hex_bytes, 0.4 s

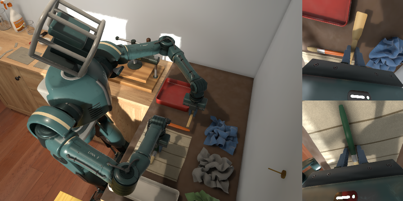R 34 999 570, -1 100 0, 93 0 -37, 27. L 224 945 747, 0 100 1, 93 0 -38, 13. Base. Camera 1017, 0 75 66, 100 -1 0

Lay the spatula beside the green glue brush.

7B17FD5B5800800800C107F07FA802800800800FF6800800800
